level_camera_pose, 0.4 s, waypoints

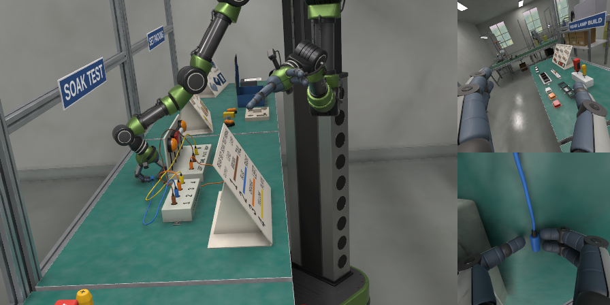R -372 755 1938, 5 98 18, -99 8 -12, 22, tips 0 -21 130, 12 17 129, -12 19 131. L 95 279 1246, -23 7 -97, -87 43 24, 126, tips 0 75 145, 12 -74 147, -12 -74 147. Base. Camera 1556, -3 32 95, 100 9 0
R407689734505598518401508488022t500500500i500500500m500500500 L524570561477507403413543524126t500500500i500500500m500500500 B500500500

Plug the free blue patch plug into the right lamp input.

R407689734506598519401508488014t500505500i500498502m500495500
